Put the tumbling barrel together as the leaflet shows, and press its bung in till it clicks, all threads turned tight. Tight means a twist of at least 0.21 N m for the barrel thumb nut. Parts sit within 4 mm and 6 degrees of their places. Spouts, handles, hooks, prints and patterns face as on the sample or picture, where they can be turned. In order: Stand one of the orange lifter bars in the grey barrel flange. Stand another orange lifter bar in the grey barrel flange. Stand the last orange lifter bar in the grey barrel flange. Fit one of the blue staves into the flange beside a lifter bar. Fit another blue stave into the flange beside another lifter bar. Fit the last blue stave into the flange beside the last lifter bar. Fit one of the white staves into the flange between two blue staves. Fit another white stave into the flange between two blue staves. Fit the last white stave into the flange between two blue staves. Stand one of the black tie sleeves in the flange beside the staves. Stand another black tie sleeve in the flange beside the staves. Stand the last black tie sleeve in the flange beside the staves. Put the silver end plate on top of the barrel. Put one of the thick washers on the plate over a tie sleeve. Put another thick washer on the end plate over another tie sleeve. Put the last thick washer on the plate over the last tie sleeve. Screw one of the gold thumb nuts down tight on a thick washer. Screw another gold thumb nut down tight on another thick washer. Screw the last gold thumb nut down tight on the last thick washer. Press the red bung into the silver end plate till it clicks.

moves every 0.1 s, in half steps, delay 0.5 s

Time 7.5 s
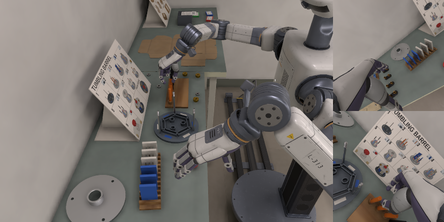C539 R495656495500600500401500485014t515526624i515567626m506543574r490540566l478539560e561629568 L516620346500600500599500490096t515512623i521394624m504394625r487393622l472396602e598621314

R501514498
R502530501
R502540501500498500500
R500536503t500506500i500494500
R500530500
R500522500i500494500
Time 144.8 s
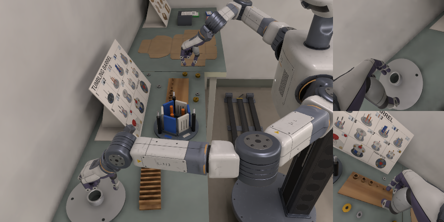C539 R521649524496600497403497523013t515527624i515566626m506543574r490540566l479540559e589611587 L441668370500600500598500478071t515496624i524411625m506410625r490460566l479461560e545613345

R514498533 L482514503
R507498519501498498500 L482514500
R505500512500498500500 L483512501
R505500507500498500500
L496502502
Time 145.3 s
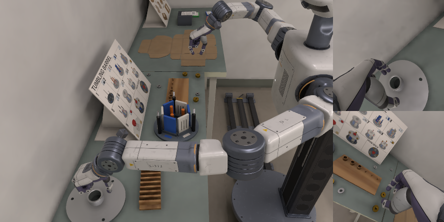C539 R532647547499600499401499512013t515527624i515566626m506543574r490540566l479540559e618618595 L435672370500600500597500477071t515496624i524411625m506410625r490460566l479461560e539617352

R500500500
hold
hold
hold
L500514500
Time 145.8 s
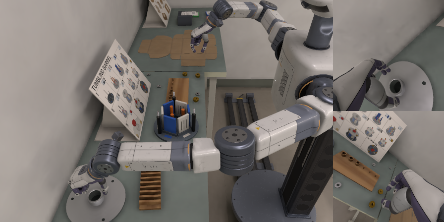C539 R534647551500600500400500510013t515527624i515566626m506543574r490540566l479540559e624620595 L431675371500600500597500477071t515496624i524411625m506410625r490460566l479461560e536620358

L501530498
L500540497
L498538499t500493500i500506500m500505500
L499532502
L500524503t500493500m500505500
L500512500t500494500i500505500m500505500
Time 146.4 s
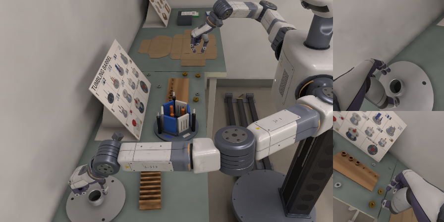C539 R534647551500600500400500510013t515527624i515566626m506543574r490540566l479540559e624620595 L431676371500600500597500477071t515496624i524411625m506410625r490460566l479461560e536622358

Li500505500m500505500
Lt500496500i500505500m500505500
Lt500496500i500505500m500505500
Lt500496500i500505500m500505500
Lt500501500i500505500m500505500
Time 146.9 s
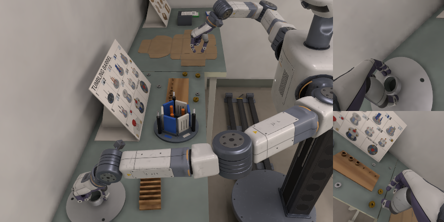C539 R533647551500600500400500510013t515527624i515566626m506543574r490540566l479540559e624620595 L431684371500600500597500477059t515490624i524416625m506415625r490460566l479461560e535625359

L500500500i500499500m500505500
Lt501485498i499507499m500507498r500500499l500500499
Lt503468493i499514498m499513496r500500497l500500497
Lt504457486i498521495m499520492l501500497
Li498521495r500500497
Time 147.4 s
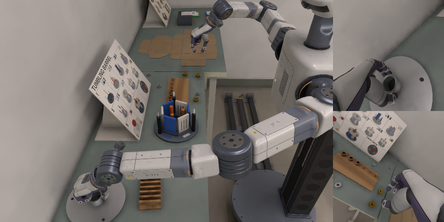C539 R533647551500600500400500510013t515527624i515566626m506543574r490540566l479540559e624620595 L431684371500600500597500477048t515486624i524424625m506424626r490460566l479461560e535625359

L503490500t504458486i498523494m500522492r500500497l501499498
L508472499l501500498
Re499500502 L526446501r500500497l500500498e523456457
L551418502t505457485r500500497l500500498e544436430
L576402509499498502500e561430416
L588402520500494500500r500499497l500499498e566432422
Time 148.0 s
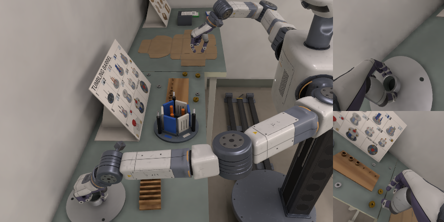C539 R533647551500600500400500510013t515527624i515566626m506543574r490540566l479540559e624620595 L432684370500600500597500477043t515483624i524425625m506425625r490460563l479461556e536625359

L587412537500492500500e562440440
L585424551500488500500e552450455
L581434569500486500500r499499498l500499499e540458471
L579442580501484498500e524462487
L574456592501482498500e507466504
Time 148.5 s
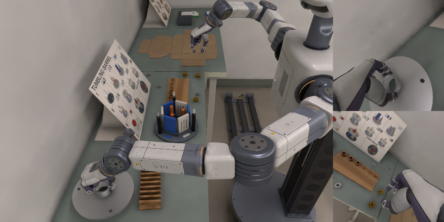C539 R533647550500600500400500510013t515527624i515566626m506543574r490540566l479540559e624620595 L442670371500600499598500478043t514483624i525425625m507425625r491460559l479460554e543615347

L566466601500480500500e496462517
L561476607500480500500e481466531
L560478609500478500500e474462543
L560480609501478498500e467462554
L558480607501478498500e465460562
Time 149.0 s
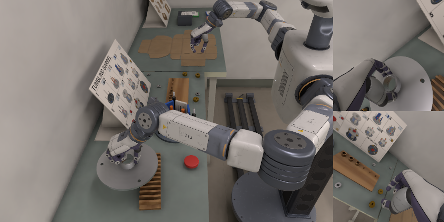C539 R533647550500600500400500510013t515527624i515566626m506543574r490540566l479540559e624620595 L462654386500600500599500489043t514483624i525425625m507425625r490458556l478459552e555603336

L559480610501478498500e463460571
L558482607500478500500e463460581
L558482607500480500500e465462588
L558482607500480500500e467464595
L558484607500478500500e470466603
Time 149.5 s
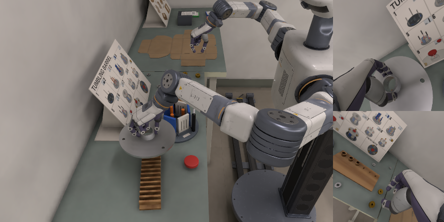C539 R533647551500600500400500510013t515527624i515566626m506543574r490540566l479540559e624620595 L477650412500600500600500507043t514483624i525425625m507426625r490458556l478459551e551595344

L558486605500478500500e476470606
L552494594501482498500t506457485m499521493r500499500l500499499e481480599
L542506575501486498500e485490582
L525518545500490500500
L511522518
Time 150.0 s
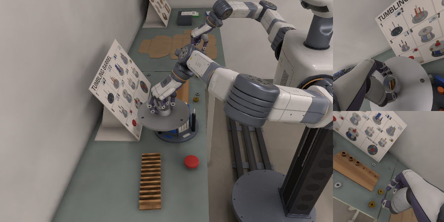C539 R533647550500600500400500510013t515527624i515566626m506543574r490540566l479540559e624620595 L492646441499600500596501527043t514483624i525425625m507426625r490458556l478459551e540584369

L503516503
L501508498
hold
hold
hold
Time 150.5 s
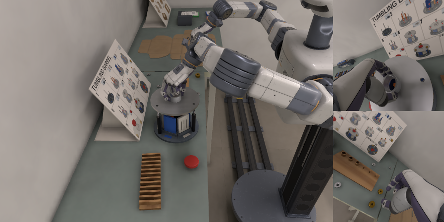C539 R533647551500600500400500510013t515527624i515566626m506543574r490540566l479540559e624620595 L501648457499600499593501538043t515484624i525425625m507426625r490457556l478458551e537582385

L500494497501498498500
L498494496501498496500
L500502497
L501512498501500498500
L503520500
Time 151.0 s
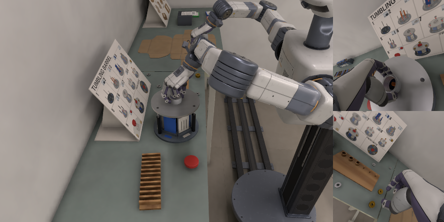C539 R533647551500600500400500510013t515527624i515566626m506543574r490540566l479540559e624620595 L501650457499600500593501538043t515484624i525425625m507426625r490457556l478458551e536583386

L500520500
L502520501
L502518501
L503516500
L501512498
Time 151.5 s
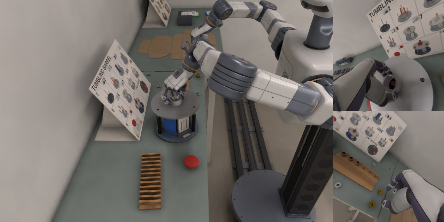C539 R533647551500600500400500510013t515527624i515566626m506543574r490540566l479540559e624620595 L501652457501600500592499538043t515484624i525425625m507426625r490457556l478458551e536584386

L501508498
hold
hold
hold
hold
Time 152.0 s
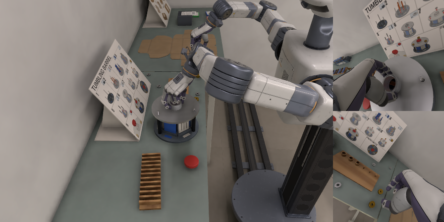C539 R533647551500600500400500510013t515527624i515566626m506543574r490540566l479540559e624620595 L501658457501600501592499538043t515484624i525425625m507426625r490457556l478458551e534587386

hold
Rt500496501i500506501
Rt500484502i499518502
Rt500471501i500531500
Rt500466498i500532497 Lt505457484i496523493m499520493
Rt500475497i501522496
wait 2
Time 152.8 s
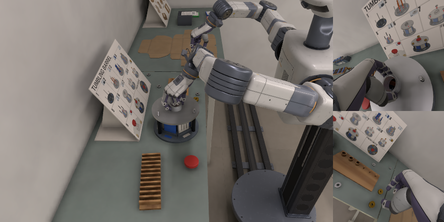C539 R533647551500600500400500510016t515525625i515569626m506544574r490540566l479540559e624620595 L501659457501600501592499538043t515484624i525425625m507426625r490457556l478458551e534588386

hold
Rt500499500 L501498498t504467490i498518496m500516495
Lt501488498i499506499m500505499
Lt500501500i500499500m500499500
Lt500503500i500497500m500497500
